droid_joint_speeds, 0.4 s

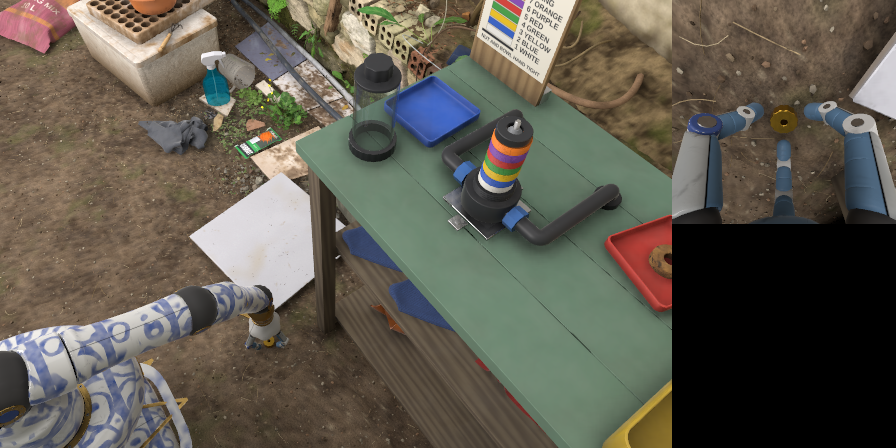R joints -5 108 20 49 -44 29 34, 526 124 25, 0 -1 -100, 100 6 0, 52, tips 0 -34 147, 29 17 147, -29 17 146. Torso joints 123. Base. Camera 349 -501 1499, 32 48 -82, 84 -55 0

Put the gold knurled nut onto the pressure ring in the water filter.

[-0.01, 0.09, 0.03, -0.13, 0.02, 0.04, -0.06, 0.63, 0.000, 0.000, 0.000, 0.000, 0.000, 0.000, 0.000, 0.000, 0.000, 0.000, 0.000, 0.000, 0.000]
